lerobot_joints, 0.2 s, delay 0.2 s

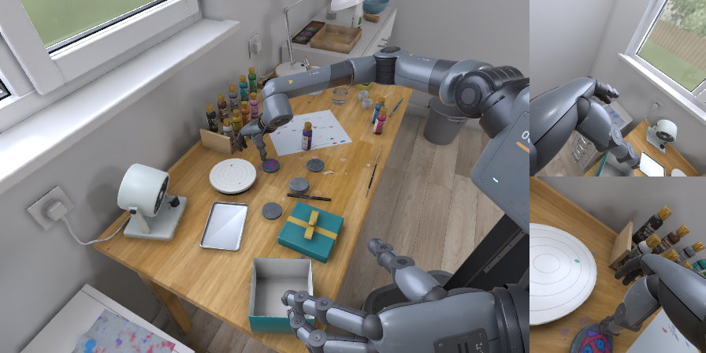R joints 3 78 -8 84 -134 65 -118, 513 -580 35, -2 0 -100, 54 -84 -1, 76, tips 17 0 123, 28 93 124, 6 93 125, -13 40 67. L joints 43 54 -6 113 -115 67 -95, 574 74 411, 25 -84 -47, -95 -30 3, 96, tips 17 13 122, 29 -106 124, 6 -107 125, -18 -107 121. Torso joints 572. Camera 686 202 727, -18 -68 -71, -95 30 -4
{"right_j1.pos": 3.4, "right_j2.pos": 77.8, "right_j3.pos": -7.8, "right_j4.pos": 83.8, "right_j5.pos": -133.9, "right_j6.pos": 65.2, "right_j7.pos": -117.9, "right_grip.pos": 79, "right_thumb_x.pos": 16.8, "right_thumb_y.pos": 0.3, "right_thumb_z.pos": 123.4, "right_index_x.pos": 27.8, "right_index_y.pos": 93.1, "right_index_z.pos": 124.4, "right_middle_x.pos": 5.6, "right_middle_y.pos": 92.7, "right_middle_z.pos": 124.9, "right_ring_x.pos": -13.1, "right_ring_y.pos": 40.4, "right_ring_z.pos": 66.9, "left_j1.pos": 42.9, "left_j2.pos": 53.6, "left_j3.pos": -6.5, "left_j4.pos": 113.1, "left_j5.pos": -115.4, "left_j6.pos": 67.5, "left_j7.pos": -94.6, "left_grip.pos": 100, "left_thumb_x.pos": 16.8, "left_thumb_y.pos": 12.6, "left_thumb_z.pos": 122.0, "left_index_x.pos": 29.1, "left_index_y.pos": -105.9, "left_index_z.pos": 123.5, "left_middle_x.pos": 5.6, "left_middle_y.pos": -106.9, "left_middle_z.pos": 124.6, "left_ring_x.pos": -18.0, "left_ring_y.pos": -107.0, "left_ring_z.pos": 121.0, "t1.pos": 572.5}

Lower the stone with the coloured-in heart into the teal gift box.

{"right_j1.pos": 0.4, "right_j2.pos": 79.7, "right_j3.pos": -6.5, "right_j4.pos": 88.0, "right_j5.pos": -133.4, "right_j6.pos": 66.0, "right_j7.pos": -114.8, "right_grip.pos": 79, "right_thumb_x.pos": 17.0, "right_thumb_y.pos": 0.9, "right_thumb_z.pos": 123.9, "right_index_x.pos": 27.5, "right_index_y.pos": 93.2, "right_index_z.pos": 124.3, "right_middle_x.pos": 5.6, "right_middle_y.pos": 92.8, "right_middle_z.pos": 124.9, "right_ring_x.pos": -13.2, "right_ring_y.pos": 40.4, "right_ring_z.pos": 67.0, "left_j1.pos": 42.8, "left_j2.pos": 53.7, "left_j3.pos": -6.3, "left_j4.pos": 113.2, "left_j5.pos": -115.3, "left_j6.pos": 67.5, "left_j7.pos": -94.6, "left_grip.pos": 100, "left_thumb_x.pos": 16.8, "left_thumb_y.pos": 12.6, "left_thumb_z.pos": 122.0, "left_index_x.pos": 29.1, "left_index_y.pos": -105.9, "left_index_z.pos": 123.5, "left_middle_x.pos": 5.6, "left_middle_y.pos": -106.9, "left_middle_z.pos": 124.6, "left_ring_x.pos": -18.0, "left_ring_y.pos": -107.0, "left_ring_z.pos": 121.0, "t1.pos": 572.5}
